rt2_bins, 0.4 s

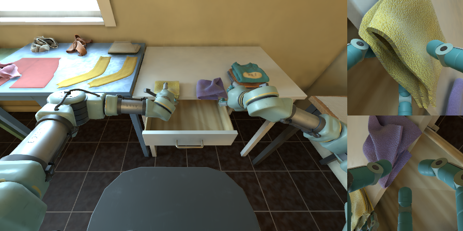R 570 -244 884, 79 0 -61, -61 0 -79, 36, tips 0 -26 146, 22 13 147, -22 13 147. L 662 38 815, 88 -1 -47, 47 0 88, 56, tips 0 36 146, 31 -19 146, -31 -18 146. Base. Head 0 49. Camera 104 -1 1294, 66 0 -75, 0 -100 0

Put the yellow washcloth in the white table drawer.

0 128 128 128 128 128 128 191 128 128 128 128 128 128 128 128 128 128 128 129 128 128 128 169 128 126 127 126 129 128 130 129 128 128 128 128 128 128
